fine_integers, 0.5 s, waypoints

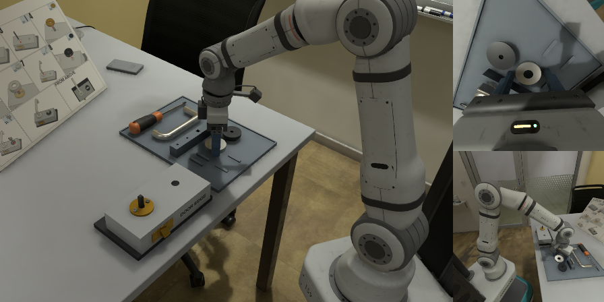R 279 -401 23, 0 0 -100, 29 96 0, 66. Base. Camera 567 418 691, -28 -73 -62, -95 32 5
27883,-40095,2299,-4578,-31076,9,6551,0,0,0

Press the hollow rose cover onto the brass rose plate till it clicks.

27888,-40100,2270,-4573,-31082,18,4233,7,0,-1
